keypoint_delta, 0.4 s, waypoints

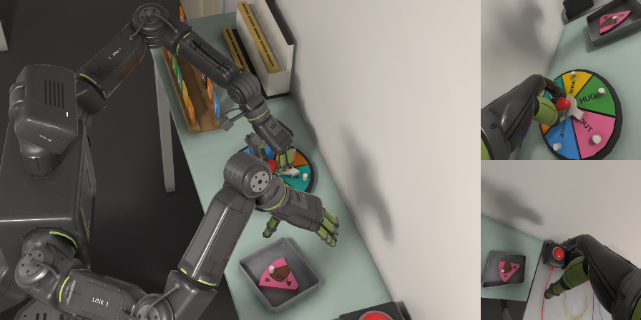R 137 1156 812, 0 100 0, 100 0 7, 96, tips 15 -12 123, 21 106 124, 4 106 125, -13 107 122, -28 104 102. L 111 1424 1207, -1 100 0, -83 -1 56, 21, tips 15 -30 123, 23 -66 125, 6 -66 124, -10 -43 56, -22 -42 51. Camera 1478, 2 76 65, 100 -2 0

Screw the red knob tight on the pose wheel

R500500500500501499500500499 L501499499528501502475500497t504471488i498515495m499513495r500500500l501501501
